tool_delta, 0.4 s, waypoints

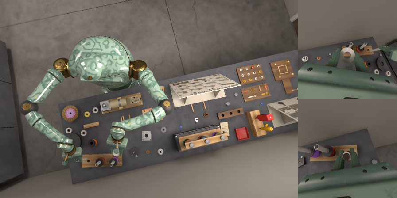R -460 1225 -268, 13 75 -65, -98 1 -19, 19. L -187 1090 -189, -16 70 -70, -97 0 22, 43. Base. Camera 1405, 1 99 12, 100 -1 0

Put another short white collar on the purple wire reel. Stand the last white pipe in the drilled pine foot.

R501492523500504500481 L500500500500500500490 B500500500
